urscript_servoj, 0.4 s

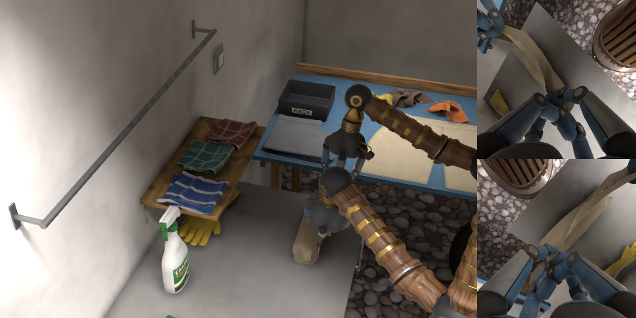R joints -23 -11 35 121 22 -107 -4, 468 -281 1040, 10 24 -96, 99 0 11, 0, tips 0 -10 178, -25 0 113, 0 7 176, 16 0 147. L joints -85 -11 50 117 23 -89 39, 459 -62 1042, 11 -41 -91, -99 0 -12, 0, tips 0 4 174, -25 0 113, 0 -15 180, 16 0 147. Torso joints 666. Base. Camera 279 1205 2206, 27 -76 -59, -95 -32 -1
servoj([-0.4023, -0.1874, 0.6102, 2.1081, 0.3868, -1.8721, -0.0758]) # right
rq_move(255) # right
set_thumb([0.000, -0.010, 0.178]) # right
set_index([-0.025, 0.000, 0.113]) # right
set_middle([0.000, 0.007, 0.176]) # right
set_ring([0.016, 0.000, 0.147]) # right
servoj([-1.4812, -0.1839, 0.8686, 2.0364, 0.4022, -1.5551, 0.6824]) # left
rq_move(255) # left
set_thumb([0.000, 0.004, 0.174]) # left
set_index([-0.025, 0.000, 0.113]) # left
set_middle([0.000, -0.015, 0.180]) # left
set_ring([0.016, 0.000, 0.147]) # left
set_torso([0.666])
set_base([0.000, 0.000, 0.0000])

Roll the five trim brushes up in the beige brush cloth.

servoj([-0.4052, -0.1486, 0.6215, 2.0904, 0.3634, -1.9094, -0.0851]) # right
set_thumb([0.000, -0.003, 0.174]) # right
set_index([-0.026, 0.000, 0.114]) # right
set_middle([0.000, 0.003, 0.174]) # right
set_ring([0.020, 0.000, 0.143]) # right
servoj([-1.4712, -0.1318, 0.9071, 2.0151, 0.3956, -1.6081, 0.6400]) # left
set_thumb([0.000, 0.001, 0.172]) # left
set_index([-0.026, 0.000, 0.113]) # left
set_middle([0.000, -0.003, 0.174]) # left
set_ring([0.020, 0.000, 0.143]) # left
